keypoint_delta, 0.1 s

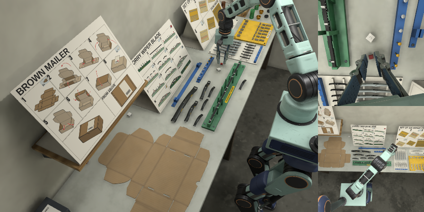R 287 1034 1297, 1 100 0, -98 1 18, 22. Base. Camera 1926, -5 73 68, 100 7 0

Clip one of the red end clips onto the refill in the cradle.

R500504500499499499499499499 B500500500
